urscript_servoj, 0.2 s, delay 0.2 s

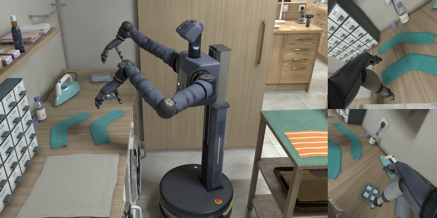R joints 111 64 -71 114 -95 97 -131, 477 -279 1169, 0 0 -100, 100 0 0, 96, tips 15 -12 123, 21 106 124, 4 106 125, -13 107 122, -28 104 102. L joints 87 35 -64 104 59 -98 60, 573 127 1070, 0 0 -100, -100 0 0, 96, tips 15 12 123, 21 -106 124, 4 -106 125, -13 -107 122, -28 -104 102. Torso joints 640. Base. Camera 737 1591 1774, -27 -85 -45, -95 30 -1
servoj([1.9291, 1.1129, -1.2313, 1.9902, -1.6533, 1.6944, -2.2906]) # right
rq_move(0) # right
set_thumb([0.015, -0.012, 0.123]) # right
set_index([0.021, 0.106, 0.124]) # right
set_middle([0.004, 0.106, 0.125]) # right
set_ring([-0.013, 0.107, 0.122]) # right
set_little([-0.028, 0.104, 0.102]) # right
servoj([1.5262, 0.6093, -1.1167, 1.8152, 1.0369, -1.7079, 1.0387]) # left
rq_move(0) # left
set_thumb([0.015, 0.012, 0.123]) # left
set_index([0.021, -0.106, 0.124]) # left
set_middle([0.004, -0.106, 0.125]) # left
set_ring([-0.013, -0.107, 0.122]) # left
set_little([-0.028, -0.104, 0.102]) # left
set_torso([0.640])
set_base([0.000, 0.000, 0.0000])

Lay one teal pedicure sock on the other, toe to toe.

servoj([1.9220, 1.1135, -1.2351, 1.9798, -1.6577, 1.6865, -2.3004]) # right
servoj([1.5256, 0.6000, -1.1215, 1.7998, 1.0330, -1.7039, 1.0336]) # left
set_base([0.008, 0.000, -0.0256])
